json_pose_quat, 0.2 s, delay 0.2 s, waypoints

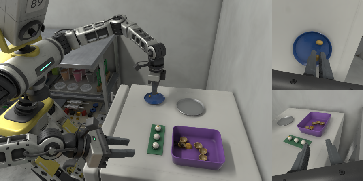R 513 -246 989, 76 49 -43, 57 -82 7, 38. L 517 190 892, -3 3 -100, -1 100 3, 8. Base. Camera 651 -635 1467, -22 80 -56, 97 24 -3
{"right": {"position": [0.513, -0.246, 0.989], "rotation": [0.130, -0.800, -0.272, -0.518], "gripper": 0.038}, "left": {"position": [0.517, 0.190, 0.892], "rotation": [0.015, 0.004, -1.000, -0.016], "gripper": 0.008}, "base": [0.000, 0.000, 0.000]}

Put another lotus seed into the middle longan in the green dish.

{"right": {"rotation": [0.137, -0.797, -0.276, -0.519]}, "left": {"position": [0.522, 0.129, 0.902], "rotation": [0.125, 0.156, -0.975, 0.095]}, "base": [0.000, 0.000, -0.001]}
